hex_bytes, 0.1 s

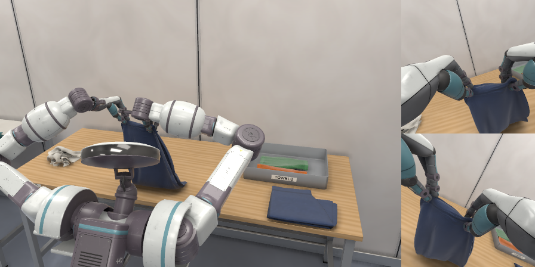R -248 626 1534, -6 92 38, 26 -35 90, 4, tips 22 47 152, 30 72 154, 5 71 154. L -379 595 1578, 43 87 23, -27 37 -89, 0, tips 21 -47 155, 30 -67 156, 6 -67 155. Base. Camera 1799, -1 40 92, 100 2 0

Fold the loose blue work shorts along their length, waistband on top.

7FF7E17F1800800800FFF80080080080080080080080080080381E7F8800800800FFF800800800800800800800800800800800800
